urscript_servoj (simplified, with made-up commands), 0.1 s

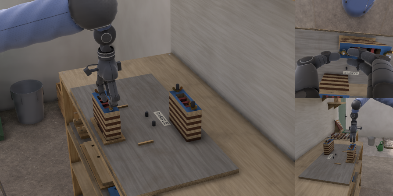R joints 116 41 -118 127 -70 9 82, 610 -197 179, 0 0 -100, -1 100 0, 17, tips 0 -21 158, 15 19 160, -15 19 160. Torso joints 737. Base. Camera 200 -1721 1025, 30 83 -47, 93 -36 -3
servoj([2.0296, 0.7224, -2.0607, 2.2166, -1.2278, 0.1592, 1.4253])
rq_move(226)
set_thumb([0.000, -0.021, 0.158])
set_index([0.015, 0.019, 0.160])
set_middle([-0.015, 0.019, 0.160])
set_torso([0.737])
set_base([0.000, 0.000, 0.0000])

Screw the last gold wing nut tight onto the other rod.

servoj([2.0456, 0.7198, -2.0798, 2.2225, -1.2149, 0.1576, 0.9926])
set_middle([-0.015, 0.018, 0.160])
